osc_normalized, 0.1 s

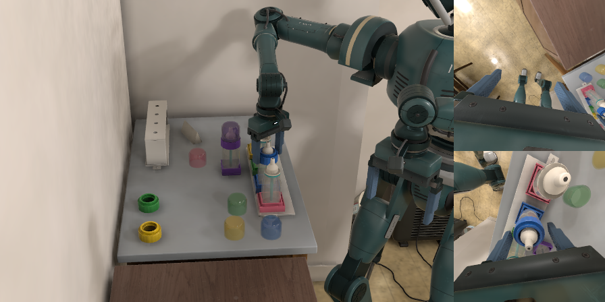R 286 -348 113, 0 -1 -100, 99 -12 0, 72. L 486 144 291, 0 0 -100, 0 -100 0, 110. Base. Camera 1387 555 962, -62 -60 -51, -69 72 0

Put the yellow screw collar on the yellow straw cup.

[0.000, 0.004, 0.070, 0.000, 0.000, 0.000, -0.32, 0.000, 0.000, 0.000, 0.000, 0.000, 0.000, -1.00, 0.000, 0.000, 0.000]
